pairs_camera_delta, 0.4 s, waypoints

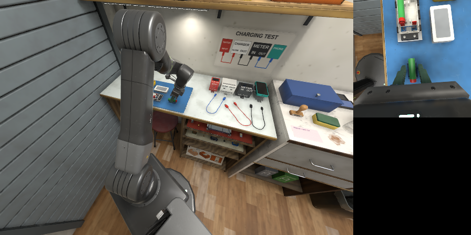R -30 -130 818, -36 48 80, 31 -75 58, 33. Base. Camera 602, 0 -61 -79

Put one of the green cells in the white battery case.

position x=+0 y=+0 z=+0 rotation rx=+0.0 ry=+0.0 rz=+0.0 grip=-33
